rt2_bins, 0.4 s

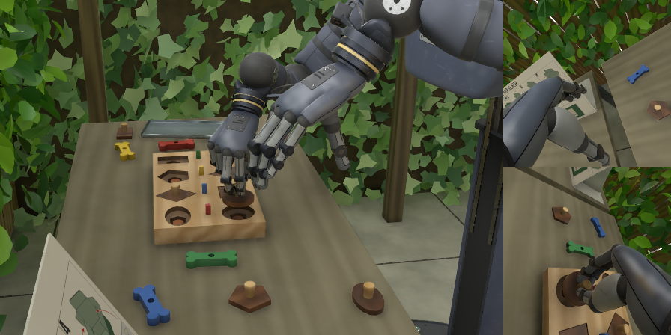R 525 -28 84, 6 1 -100, 72 69 5, 6, tips 15 35 124, 24 55 125, 6 57 125, -10 43 56, -22 42 51. L 581 310 271, 0 0 -100, -100 9 0, 96, tips 15 12 123, 21 -106 124, 4 -106 125, -13 -107 122, -28 -104 102. Base. Camera 933 959 594, -37 -84 -40, -92 40 1

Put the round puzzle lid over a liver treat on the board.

0 129 130 127 128 128 128 255 128 128 128 128 128 128 128 128 128 128 128 128 128 128 128 128 128 128 128 128 128 0 128 128 128 128 128 128 128 128 128 128 128 128 128 128 128 128 128 128
